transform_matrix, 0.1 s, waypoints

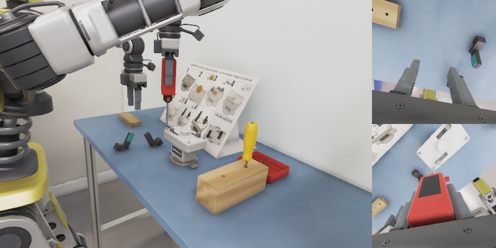R 400 14 1108, 0 0 -100, -40 -92 0, 42. L 356 199 982, 0 0 -100, 11 -99 0, 46. Base. Camera 46 -682 1256, 49 80 -35, 86 -50 6
right matrix: 0.916 -0.400 0.001 0.400 -0.400 -0.916 0.000 0.014 0.001 -0.001 -1.000 1.108; gripper: 0.042
left matrix: 0.994 0.109 0.002 0.356 0.109 -0.994 0.000 0.199 0.002 0.000 -1.000 0.982; gripper: 0.046
base: 0.000 0.000 0.000

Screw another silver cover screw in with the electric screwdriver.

right matrix: 0.917 -0.399 -0.002 0.400 -0.399 -0.917 0.003 0.013 -0.003 -0.002 -1.000 1.099; gripper: 0.032
left matrix: 0.994 0.111 0.000 0.356 0.111 -0.994 -0.001 0.200 0.000 0.001 -1.000 0.980
